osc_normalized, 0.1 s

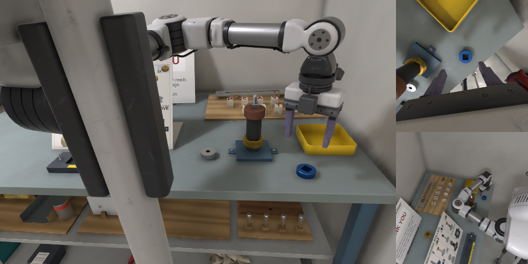R 433 -445 107, 0 -1 -100, -56 -83 0, 75. Base. Camera -75 -261 407, 87 13 -48, 11 -99 -7

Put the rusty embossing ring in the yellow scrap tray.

[0.053, 0.074, 0.128, 0.000, 0.000, 0.000, -0.37, 0.000, 0.000, 0.000]
